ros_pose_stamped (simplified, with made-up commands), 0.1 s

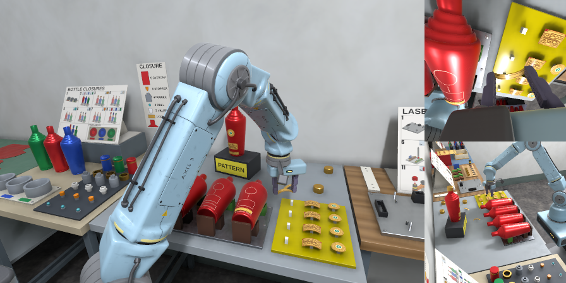R 495 -232 93, 1 2 -100, 41 -91 -1, 45. Base. Camera -189 -294 500, 88 33 -34, 32 -94 -8
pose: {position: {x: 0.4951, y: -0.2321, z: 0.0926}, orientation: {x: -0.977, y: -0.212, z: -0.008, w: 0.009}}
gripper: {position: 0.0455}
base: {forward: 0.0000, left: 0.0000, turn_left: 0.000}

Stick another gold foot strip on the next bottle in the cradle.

pose: {position: {x: 0.4547, y: -0.1839, z: 0.1136}, orientation: {x: -0.988, y: -0.152, z: -0.006, w: 0.014}}
gripper: {position: 0.0362}
